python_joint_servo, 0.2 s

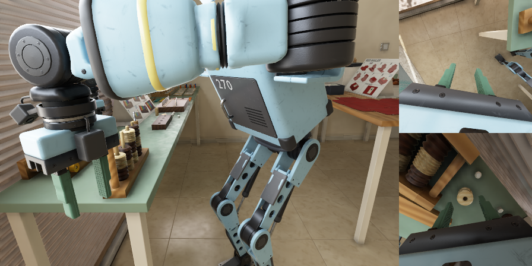R joints 107 56 -86 85 84 -85 4, 553 -390 846, -1 -1 -100, 43 -90 1, 60. L joints 120 42 -95 77 -88 86 -22, 602 301 911, 1 0 -100, -84 -54 -1, 46. Torso joints 397. Base. Camera 580 646 1109, -43 -85 -32, -88 47 -5
right.servo_j([1.859, 0.972, -1.507, 1.481, 1.465, -1.482, 0.064])
right.gripper.move(0.060)
left.servo_j([2.089, 0.735, -1.660, 1.350, -1.535, 1.509, -0.383])
left.gripper.move(0.046)
torso.move(0.397)
base.move(0.000, 0.000, 0.000)

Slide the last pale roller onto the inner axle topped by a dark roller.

right.servo_j([1.832, 0.965, -1.510, 1.468, 1.452, -1.455, 0.060])
left.servo_j([2.089, 0.734, -1.660, 1.349, -1.535, 1.509, -0.384])
